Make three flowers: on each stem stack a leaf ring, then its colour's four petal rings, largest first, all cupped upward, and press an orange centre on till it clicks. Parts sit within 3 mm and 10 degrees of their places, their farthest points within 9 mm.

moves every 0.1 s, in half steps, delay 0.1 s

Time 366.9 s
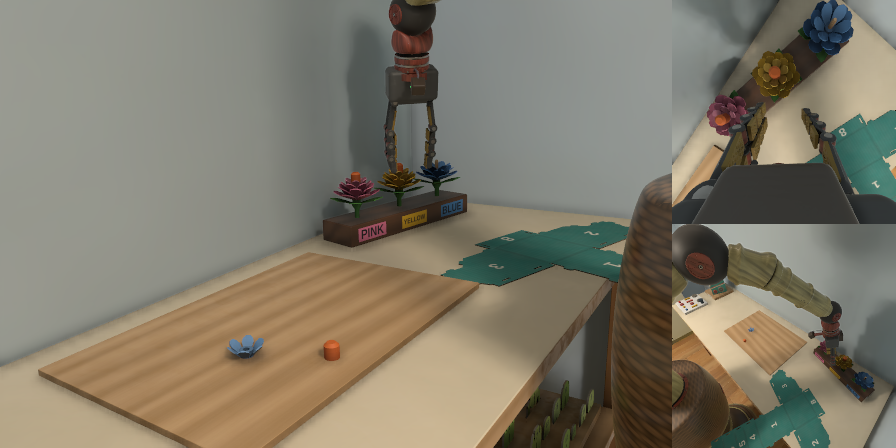C515 R532550551499598522600499508058e573421460

R451504398498492499500
R451506398498492499500
R453508399497490501500
R452508401499490502500
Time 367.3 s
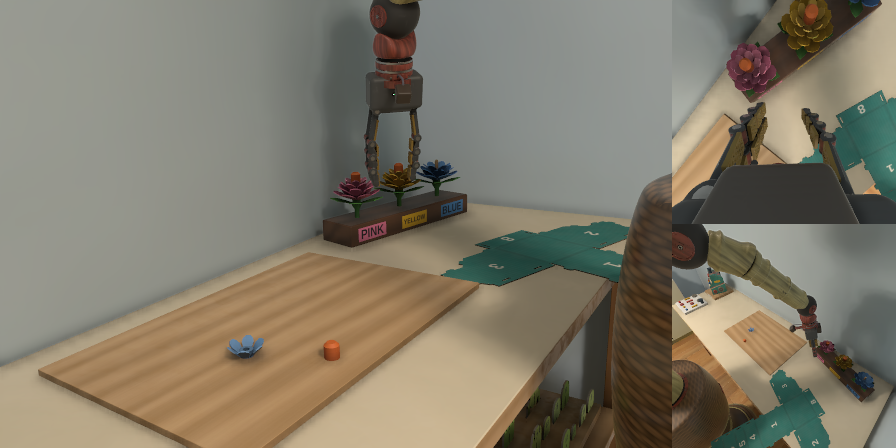C515 R521552529498598522599499515058e568415448

R454508402499490502500
R455508400497490501500
R455510400497492501500
R452510401500492500500
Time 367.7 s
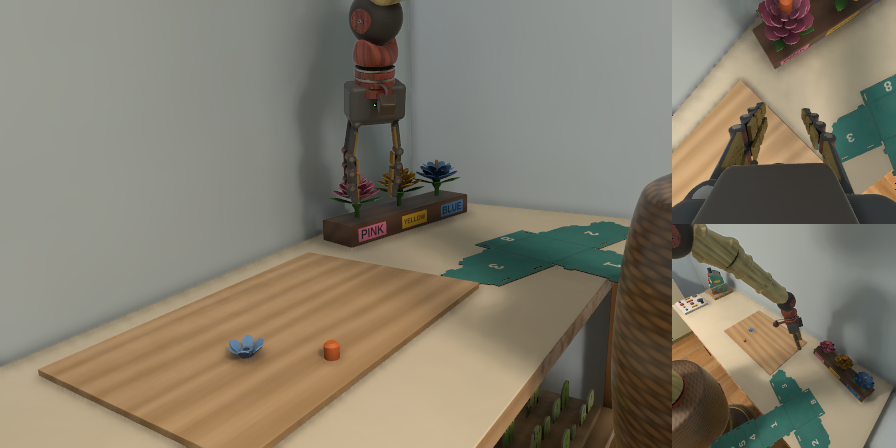C515 R511554508496598521598499522058e564412438

R452512401498490499500
R454510402497490501500
R455512402499490502500
R455512402499490502500
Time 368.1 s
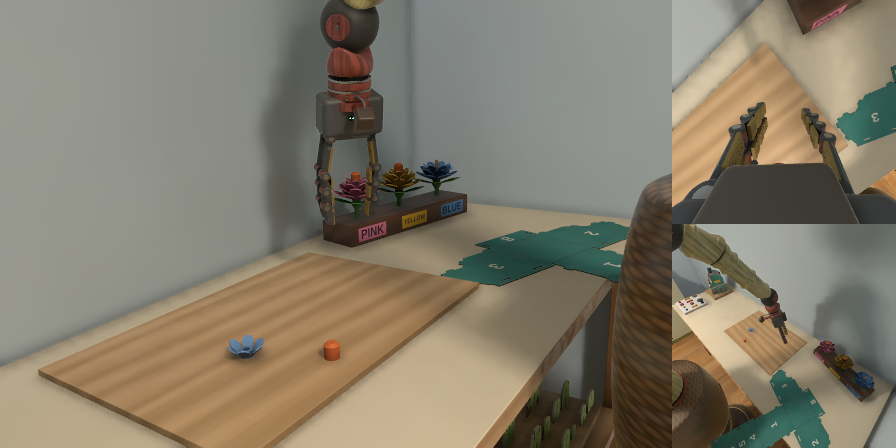C515 R500557486495598521596499529058e558411428

R454510402497492501500
R454514402497492501500
R454514402499490502500
R455514402499490502500
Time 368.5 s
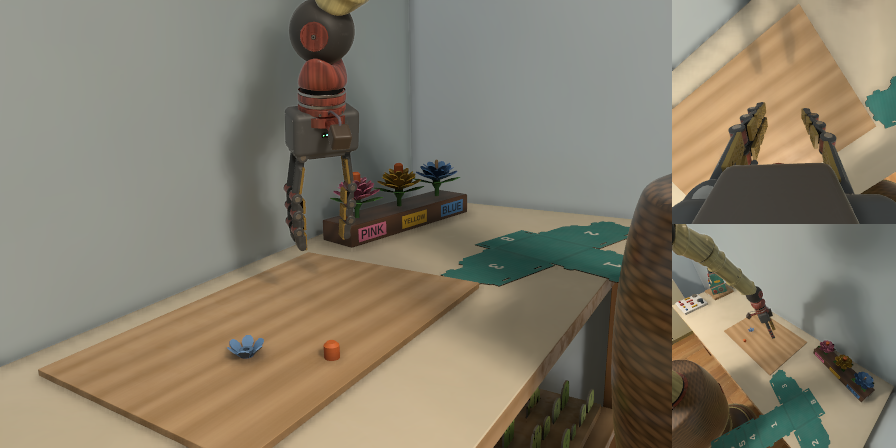C515 R489560465494598521594499535058e553411418

R455514402497490501500
R453516403497490501500
R453518403499490502500
R456518405499492502500
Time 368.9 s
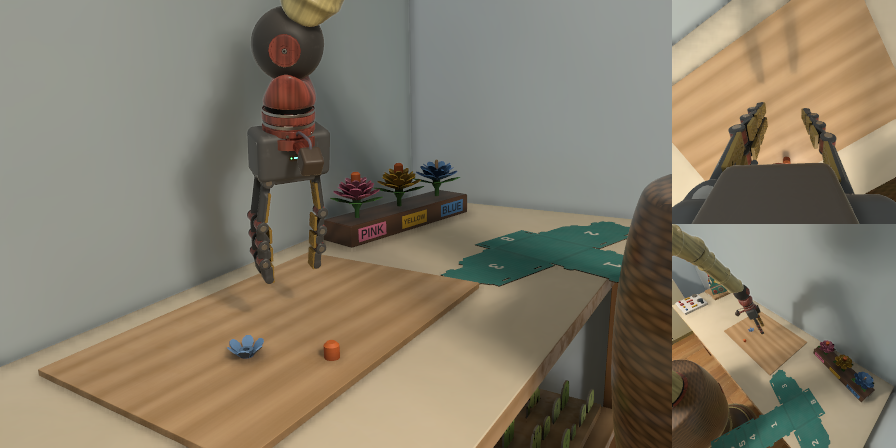C515 R479564443492598520591499542058e546414409

R460516414497492501500
R467514427497490501500
R478508449
R490504469499494502500
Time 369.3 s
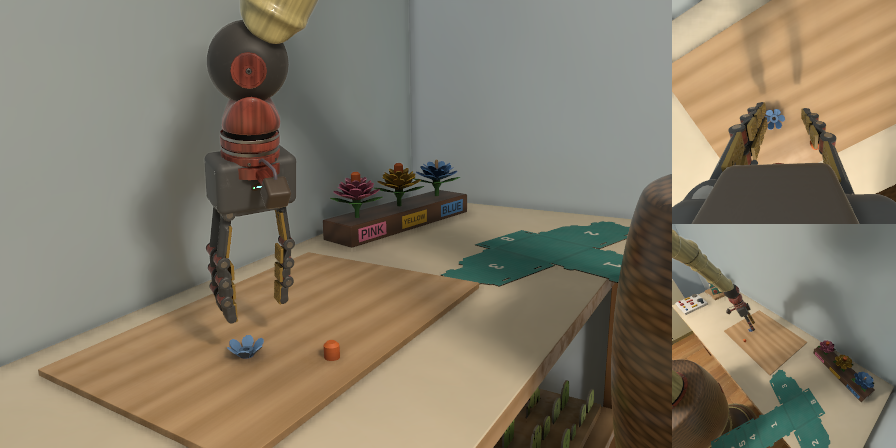C515 R470569425491598519588499548058e540418400

R498500487
hold
hold
hold
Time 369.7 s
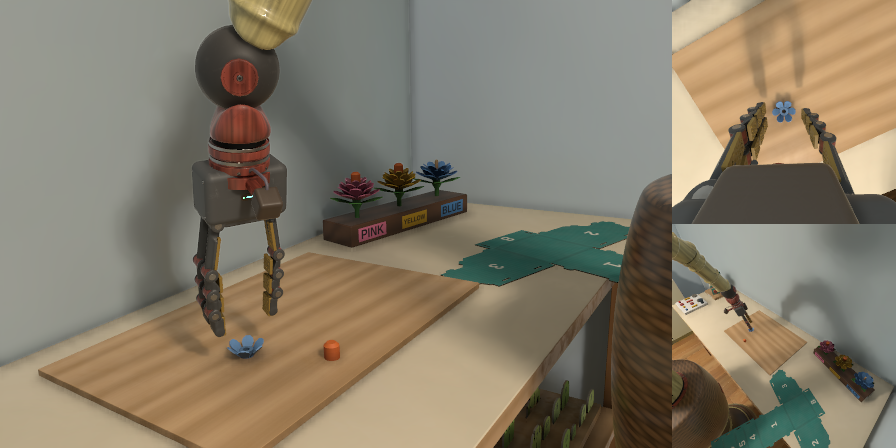C515 R468569421490598519587499550058e539419398

hold
hold
R504496502
R505496503
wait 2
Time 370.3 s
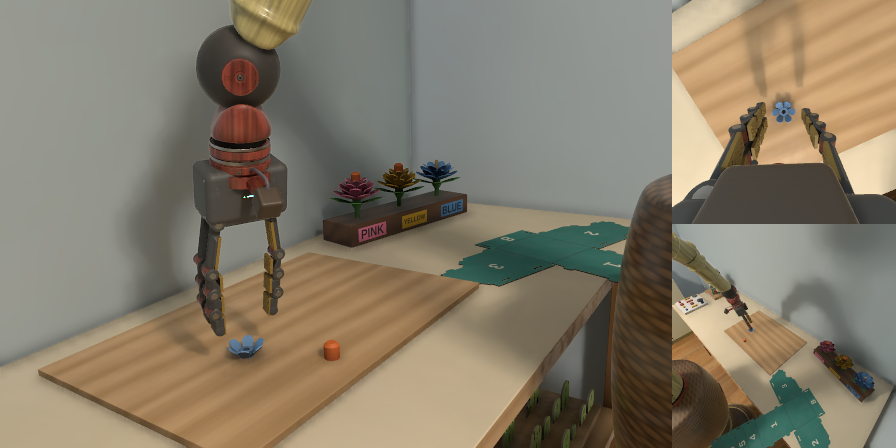C515 R468569421490598519587500550058e539419398

hold
R503516499
R503534499499498502500
R503540499
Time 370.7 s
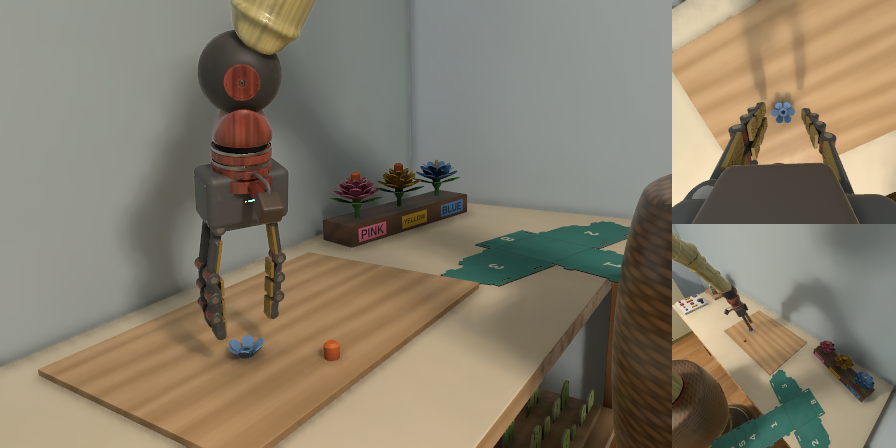C515 R468572421490598518587499550058e538419398

R500532500
R503516499500500500500
hold
R503496499
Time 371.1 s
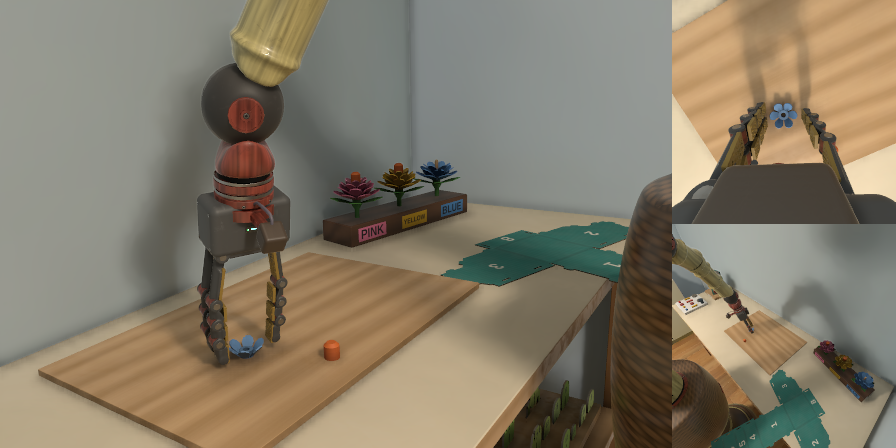C515 R468578421490598518586500551058e535424399

R503498499500500500483
hold
hold
hold
